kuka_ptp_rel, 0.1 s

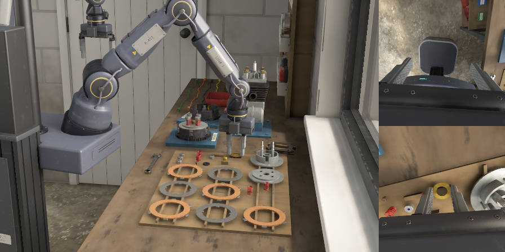R joints 58 31 -11 95 -4 36 -65, 238 -605 29, 0 0 -100, 2 -100 0, 33. L joints -46 28 -6 92 -13 74 46, 377 -20 292, 0 0 -100, 0 -100 0, 110. Torso joints 531. Base. Camera -1390 -1011 668, 90 31 -31, 33 -94 0

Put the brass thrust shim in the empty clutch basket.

R: PTP_REL {A1 -0.07, A2 -0.41, A3 -0.04, A4 0.05, A5 -0.05, A6 0.37, A7 0.02}
R: GRIP(26.8)
